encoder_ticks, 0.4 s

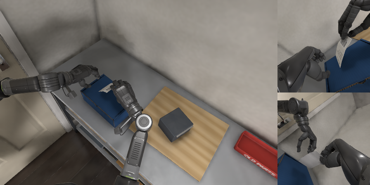R joints 60 8 -34 59 124 -49 -89, 636 73 191, 32 83 -45, 0 48 88, 0, tips 15 40 124, 21 51 126, 4 51 125, -13 47 121, -27 49 110. L joints 66 44 -55 109 26 -70 54, 613 193 157, 41 -1 -91, -91 3 -41, 42, tips 15 -19 124, 21 -75 125, 4 -75 125, -12 -76 122, -28 -77 110. Torso joints 236. Base. Camera 311 -314 856, 46 35 -81, 65 -76 4
2725,2141,1658,2721,3457,1486,1035,0,15,40,124,21,51,126,4,51,125,-13,47,121,-27,49,110,2803,2552,1417,3283,2340,1251,2664,42,15,-19,124,21,-75,125,4,-75,125,-12,-76,122,-28,-77,110,236,0,0,2048

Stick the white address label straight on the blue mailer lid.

2739,2089,1666,2612,3469,1424,979,0,16,51,120,21,45,123,4,48,124,-13,47,121,-27,49,110,2803,2552,1417,3283,2340,1250,2664,42,15,-18,125,21,-75,125,4,-75,125,-12,-76,122,-28,-77,110,236,0,0,2048
